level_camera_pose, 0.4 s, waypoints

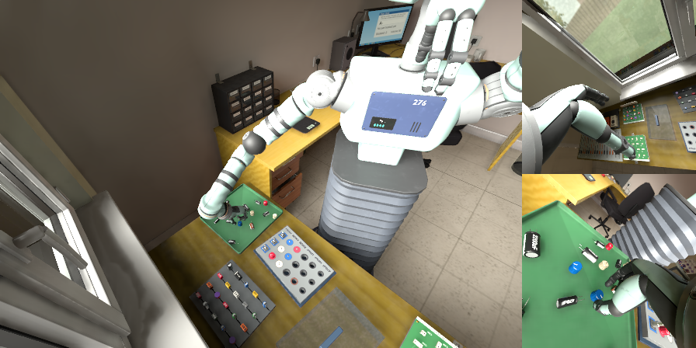R -132 841 579, 0 100 0, 89 0 46, 18, tips 13 18 104, 13 61 105, 5 37 62. L 217 135 328, 0 100 0, 30 0 95, 81, tips 13 10 103, 18 -89 104, 3 -90 105. Base. Camera 875, -3 70 71, 100 5 0
R467710395500600500589500546018t500500500i500500500m500500500 L554534332500600500530500595081t500500500i500500500m500500500 B500500500

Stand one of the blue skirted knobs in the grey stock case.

R467714395500600500589500546010t500505500i500492500
